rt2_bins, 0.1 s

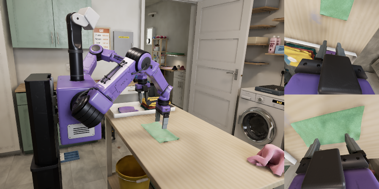R 511 7 910, -1 10 -100, -2 -100 -10, 85. L 491 238 987, 9 -1 -100, -100 -4 -9, 32. Base. Camera -8 -959 1357, 37 90 -24, 93 -37 2

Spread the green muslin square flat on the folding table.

0 128 131 120 124 128 127 26 130 128 128 125 131 128 167 128 128 128
